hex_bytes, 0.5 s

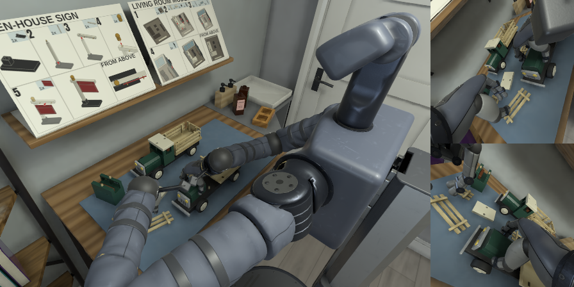R -48 715 624, 0 100 2, -77 -1 64, 51, tips 15 13 124, 24 79 125, 7 79 126, -10 43 56, -22 42 51. L -159 671 503, 0 100 0, 23 0 -97, 19, tips 15 -30 124, 23 -63 125, 6 -64 125, -10 -40 66, -21 -40 59. Base. Camera 820, 3 63 78, 100 -5 0

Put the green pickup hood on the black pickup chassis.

80E81D84A81A7DF801A0F800800800800800800800800800800800800800800800800800800800800800CE3800800800800800800800800800800800800800800800800800800
